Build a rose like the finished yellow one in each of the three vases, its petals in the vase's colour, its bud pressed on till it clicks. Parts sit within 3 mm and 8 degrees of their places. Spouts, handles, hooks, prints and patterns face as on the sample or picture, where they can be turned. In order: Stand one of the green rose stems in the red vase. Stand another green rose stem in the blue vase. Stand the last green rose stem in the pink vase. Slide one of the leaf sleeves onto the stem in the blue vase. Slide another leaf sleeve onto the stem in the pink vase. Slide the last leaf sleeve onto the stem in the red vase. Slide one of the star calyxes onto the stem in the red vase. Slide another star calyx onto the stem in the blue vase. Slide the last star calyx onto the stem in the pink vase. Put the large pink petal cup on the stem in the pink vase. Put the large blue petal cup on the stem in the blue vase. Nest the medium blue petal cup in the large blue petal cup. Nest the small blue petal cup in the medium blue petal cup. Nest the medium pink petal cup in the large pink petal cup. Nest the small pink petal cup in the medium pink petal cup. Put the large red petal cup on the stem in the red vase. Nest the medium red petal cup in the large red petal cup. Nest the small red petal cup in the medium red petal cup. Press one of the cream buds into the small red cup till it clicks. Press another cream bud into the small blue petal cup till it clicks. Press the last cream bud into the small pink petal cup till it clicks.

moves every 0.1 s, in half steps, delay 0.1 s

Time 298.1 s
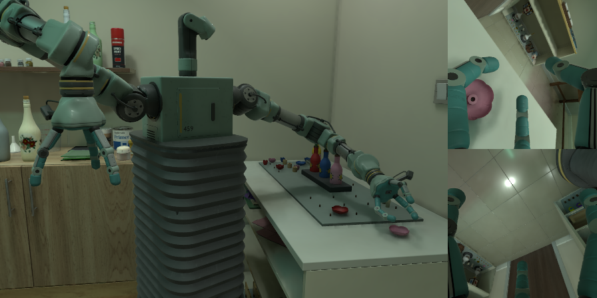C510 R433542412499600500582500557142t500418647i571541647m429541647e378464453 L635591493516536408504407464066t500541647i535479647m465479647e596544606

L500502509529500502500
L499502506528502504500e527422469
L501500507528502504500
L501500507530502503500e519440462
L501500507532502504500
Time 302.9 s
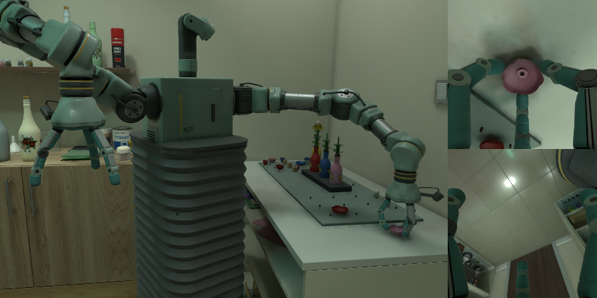C510 R432542412500600500582500557142t500418647i571541647m429541647e378465454 L636606499500600500505500400051t500533647i530483647m470483647e604515554

hold
hold
hold
L498488503
L499474506
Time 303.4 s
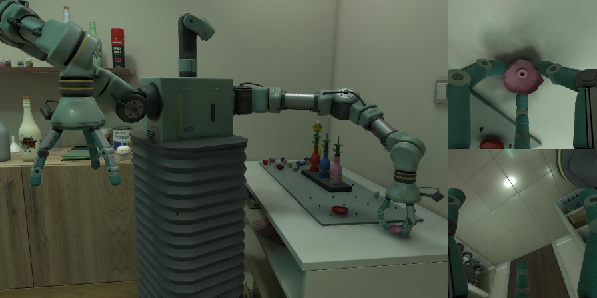C510 R432542412500600500582500557142t500418647i571541647m429541647e378465454 L636606499500600500505500400049t500531646i529483646m471483646e604515554

L496454519
L493436537500498500500
L488422562500494500500e513460579
L484412585500490500500e512464608
L482408605500486500500e508464624
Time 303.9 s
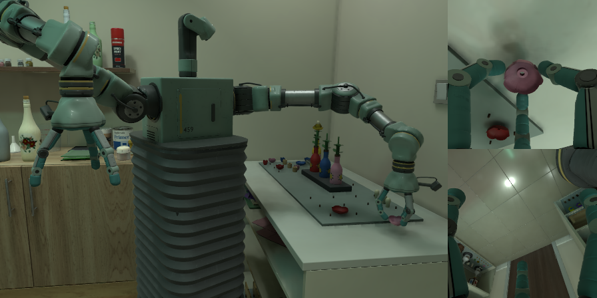C510 R432542412500600500582500557142t500418647i571541647m429541647e378465454 L635598503500600500506500400049t500531646i528484646m471483646e606509561

L481410615500484500500e500472633
L480412620500482500500e491480637
L478416621502480501500
L478418623502480501500
L477420622502480501500
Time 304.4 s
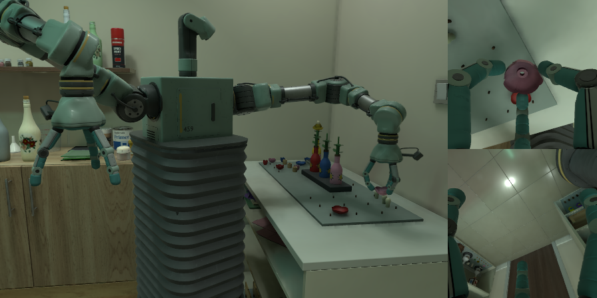C510 R432542413500600500582500557142t500418647i571541647m429541647e378464453 L631580525501600499517499401049t500531646i528484646m471483646e606503589

L477420625502480501500
L477422625502480501500
L478422628502480501500
L478424628502480501500
L478424628502480501500
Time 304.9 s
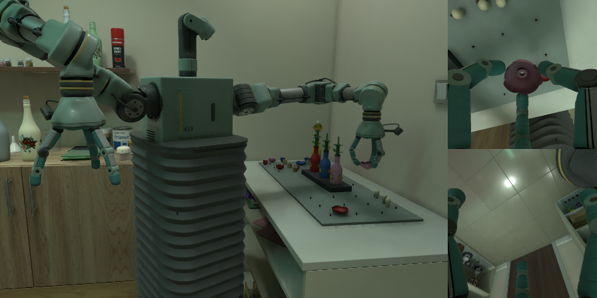C510 R432542412500600500582500557142t500418647i571541647m429541647e378464453 L627565550501600500531499405049t500531646i528484646m471483646e598508615

L476426627501480503500
L477426625501480503500e455540567
L477428625502480501500e455518564
L478428623502480501500e453494563
Re503502499 L477432622502482501500e447478564
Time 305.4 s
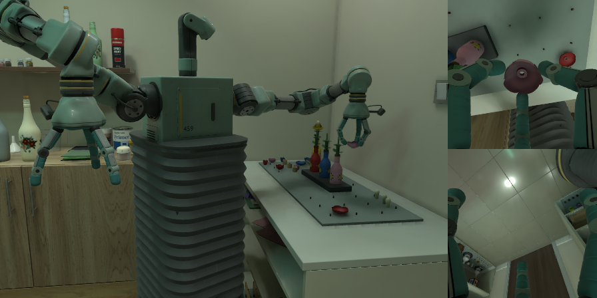C510 R433542412500600500582500557142t500418647i571541647m429541647e378464453 L623551575500600499544499410049t500531646i528484646m471483646e588519631

Re503500499 L478432621502484501500e443462564
Re503498499 L479436619502488501500e435446566
L482444614503492499500e431440562
L483460594t500501501i501500501m499500501e439448551
L487478568i500501500m501500500e455464534
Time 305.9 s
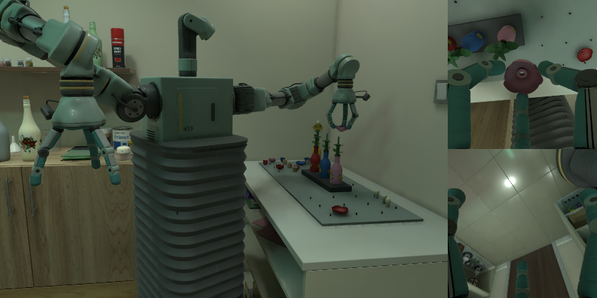C510 R433542413500600500582500557142t500418647i571541647m429541647e378464453 L619538599500600499553500415049t500531646i528484646m471483646e576512644

L492490539t500499500
Li498501500m502501500
hold
hold
hold
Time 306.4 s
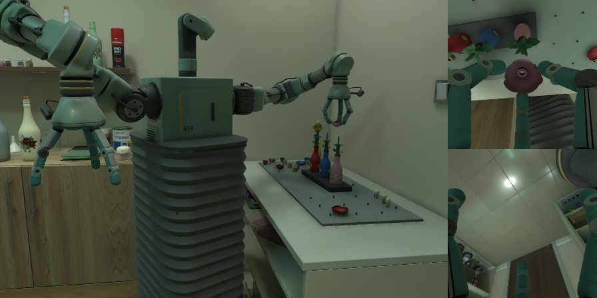C510 R433542412499600500582500557142t500418647i571541647m429541647e379464453 L618536608500600500554500416048t500531646i528484646m472484646e570508649

hold
Lt500501500
hold
L496498500
hold
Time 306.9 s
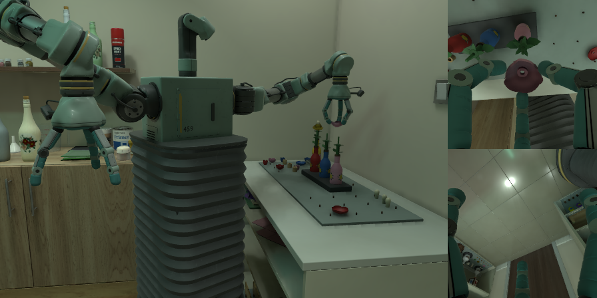C510 R433542413499600500582500557142t500418647i571541647m429541647e378464453 L618536608500600500554500416047t500531646i527484647m472484647e570508649

hold
Lt500499500
hold
hold
L503508502
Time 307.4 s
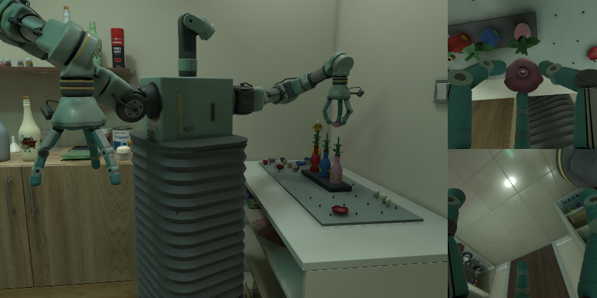C510 R433542412499600500582500557142t500418647i571541647m429541647e378464453 L617536608500600500554500416047t500531646i527484647m472484647e570508649

L508522502e504506498
L513536501e499512502
L513544501e499512502
L511542501e495512504
L506536501e495512504
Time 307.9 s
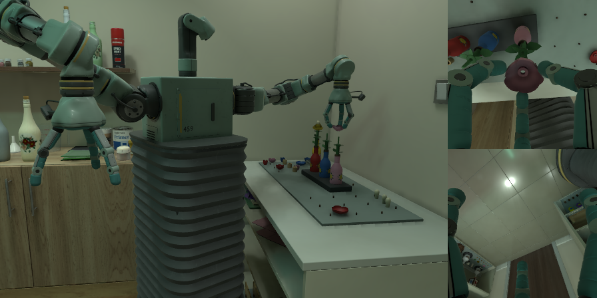C510 R433542412499600500582500557142t500418647i571541647m429541647e378464453 L619541608500600500553500415047t500531646i527484647m472484647e570509649

L501528503e495510504
L497524501e496506502
L497528501t500501500e492506507
L497538501e493502505
L497538501
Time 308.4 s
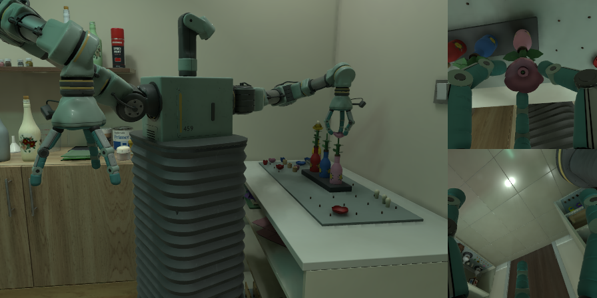C510 R433542413499600500582500557142t500418647i571541647m429541647e378464453 L620548608500600500553500415047t500531646i527484647m472484647e569511650

L497532501
L497520501
Lt500499500
hold
hold
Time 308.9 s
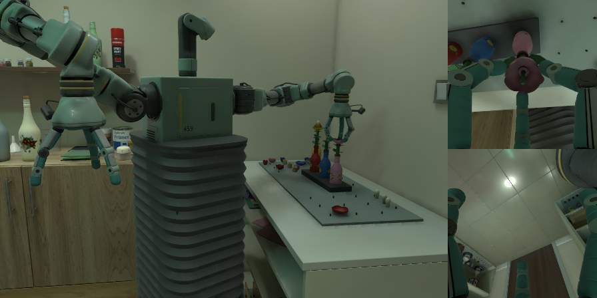C510 R433542413499600500582500557142t500418647i571541647m429541647e378464453 L620554608500600500554500416048t500532646i527484647m472484647e567512651

Lt500498500
hold
Lt500500501
Lt500505500i504498500m497498500
Lt500509500i507496500m493496500
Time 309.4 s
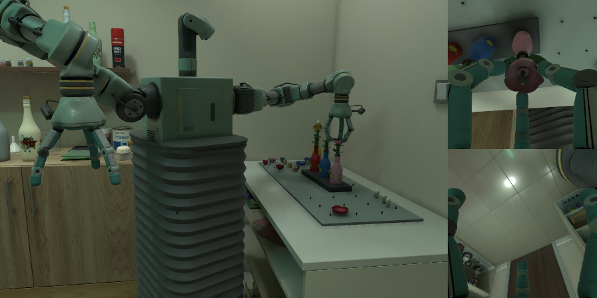C510 R433542412499600500582500557142t500418647i571541647m429541647e378464453 L620554608500600500554500416047t500530647i527484647m472484647e567512651

Lt500509500i508495500m493496500
Lt500506500i505497500
hold
hold
hold
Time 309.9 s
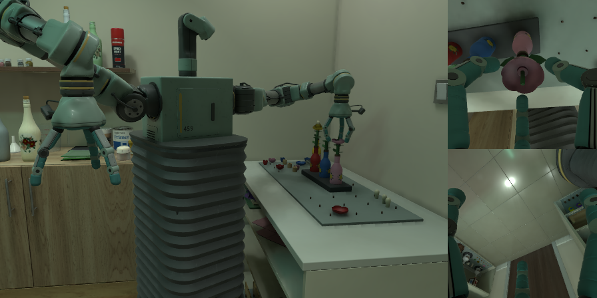C510 R433542412499600500582500557142t500418647i571541647m429541647e378464453 L620554608500600500554500416065t500540647i535480647m465480647e567512651

hold
hold
L497490501
L497478501
L497462501
L497444501
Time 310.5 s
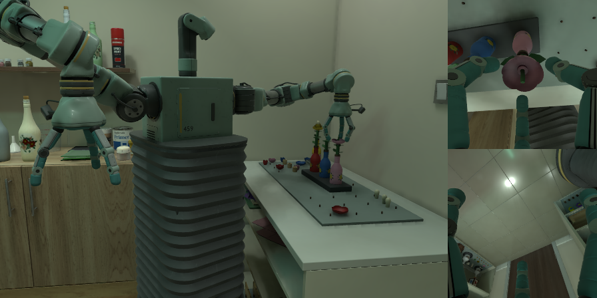C510 R433542413499600500582500557142t500418647i571541647m429541647e378464453 L620553608500600500554500416065t500541647i535480647m465480647e567512651

L499428502
L497416501e505444491
L497420501e503438490
L497434501e500442491
L497456501
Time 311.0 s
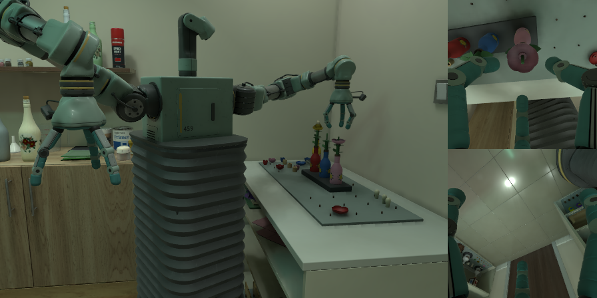C510 R433542412499600500582500557142t500418647i571541647m429541647e378464453 L620539608500600500554500416065t500541647i535480647m465480647e568503650

hold
hold
L499496502
hold
hold
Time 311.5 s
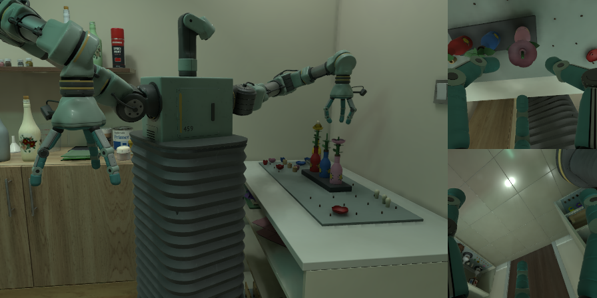C510 R433542413499600500582500557142t500418647i571541647m429541647e378464453 L620535608500600500554500416065t500541647i535480647m465480647e568498649

B500500501
B497502508
B492506521
B486511538
B480514552
B476517563
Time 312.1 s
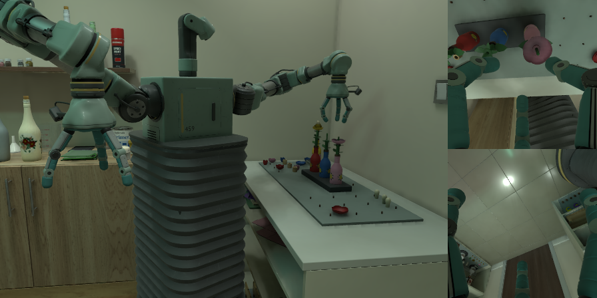C510 R440543413500600501579500561142t500418647i571541647m429541647e384464452 L617534619500600501558501418065t500541647i535480647m465480647e563498658

B472519571
B471521576
B471520577
B472519574
B474517567
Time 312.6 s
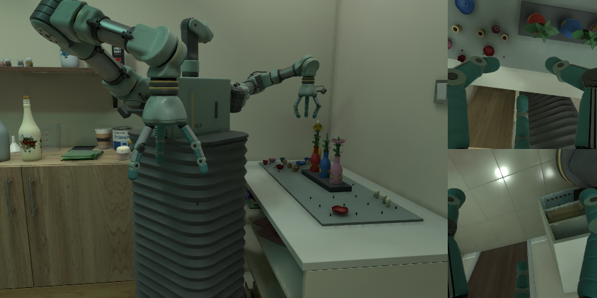C510 R474542429499600500562500578142t500418647i571541647m429541647e410464452 L596535672500600500576500435065t500541647i535480647m465480647e533498695

B478515557
B484512544
B490508529
B496504513
hold
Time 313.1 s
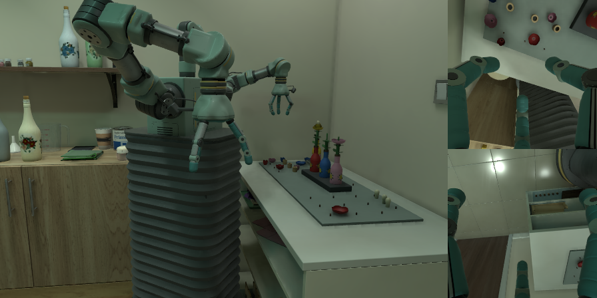C510 R496542445500600500547501588142t500418647i571541647m429541647e430464456 L571535706500600500587500450065t500541647i535480647m465480647e506498717

hold
hold
hold
hold
hold
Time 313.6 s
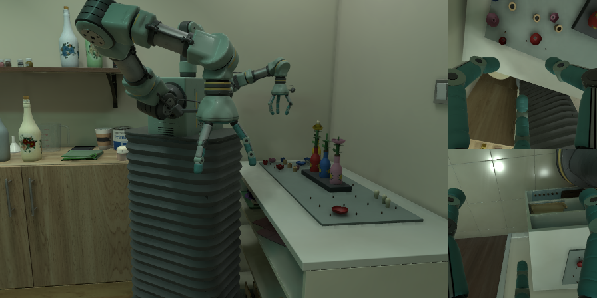C510 R497542445499600500546500589142t500418647i571541647m429541647e430464456 L571535706500600500587500451065t500541647i535480647m465480647e505498718

hold
hold
E498500
E482501
E453502
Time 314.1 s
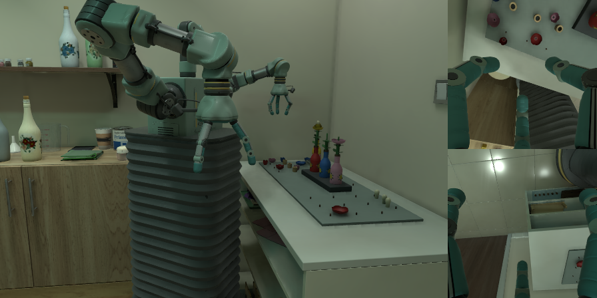C510 R497542445499600500546500589142t500418647i571541647m429541647e430464456 L571535706500600500587500451065t500541647i535480647m465480647e505498718

E417503
E388503
E372503
E375503
E397503
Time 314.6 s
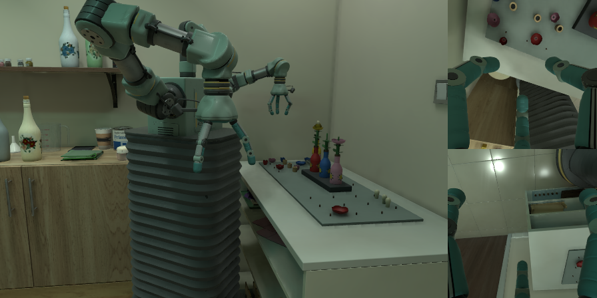C510 R497542445499600500546500589142t500418647i571541647m429541647e430464456 L571535706500600500587500451065t500541647i535480647m465480647e505498718

E432502
hold
hold
hold
hold
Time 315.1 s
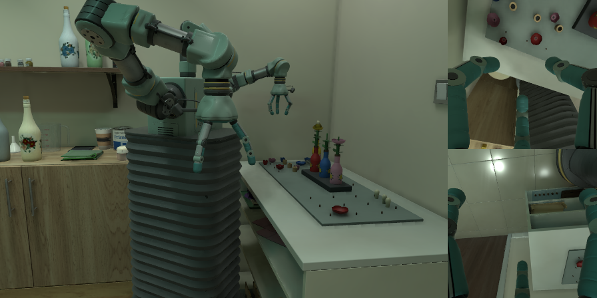C510 R497542445499600500546500589142t500418647i571541647m429541647e430464456 L571535706500600500587500451065t500541647i535480647m465480647e505498718

hold
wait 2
Le497482497
Le487464495
Le486446490
Le482438488
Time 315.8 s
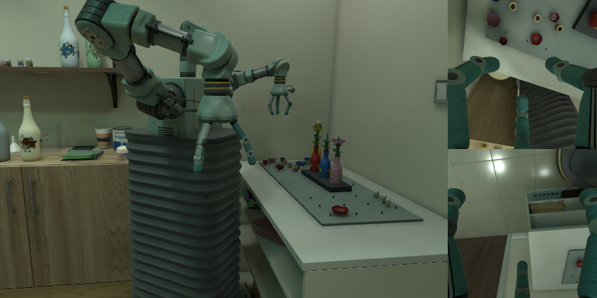C510 R497542445499600500546500589142t500418647i571541647m429541647e430464456 L571535706500600500587500450065t500541647i535480647m465480647e504496717

Le483432484
Le484428480
Le488424474
Le491422471
Le496418466
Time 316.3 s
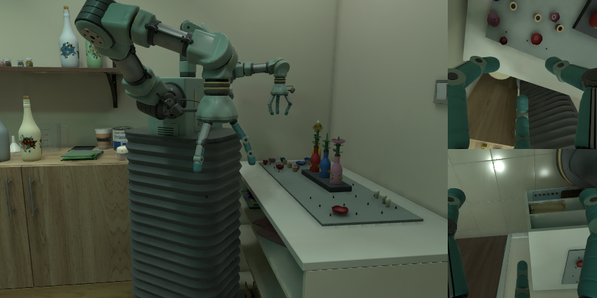C510 R497542445499600500546500589142t500418647i571541647m429541647e430464456 L571535706500600500587500450065t500541647i535480647m465480647e501483714

Le499416461
Le504416456
Le509420453
hold
Le505466479
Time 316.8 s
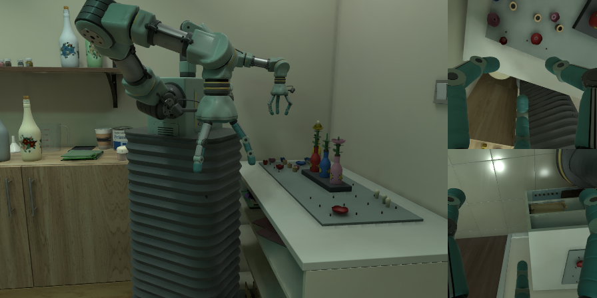C510 R497542445499600500546500589142t500418647i571541647m429541647e430464456 L571535706500600500587501450065t500541647i535480647m465480647e501466706

hold
hold
hold
hold
L507502504
L519510507500498500500
